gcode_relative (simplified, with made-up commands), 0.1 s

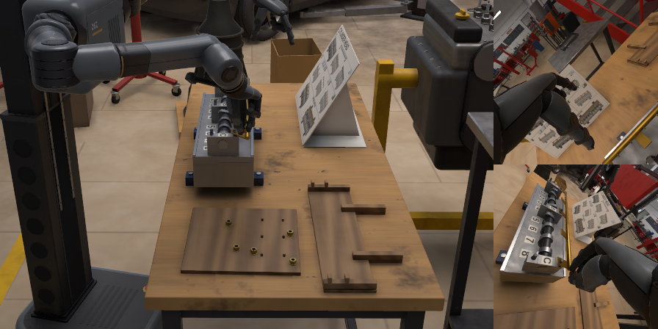R 550 -165 204, 5 1 -100, 23 97 2, 4, tips 17 37 123, 24 57 124, 6 58 124, -14 43 56. L 540 239 315, 1 0 -100, -100 0 -1, 70, tips 17 13 122, 29 -105 124, 6 -43 74, -13 -40 66. Base. Camera 927 -1641 865, -21 87 -45, 97 24 0

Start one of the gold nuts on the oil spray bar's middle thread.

T1 G91 G1 X-8.6 Y24.5 Z8.4 A0.1 B-0.6 C5.6 S0.0
T1 M100 (middle) 0.0 -1.3 -0.2
T2 G91 G1 X0.0 Y0.0 Z0.0 A0.0 B0.0 C0.0 S70.4
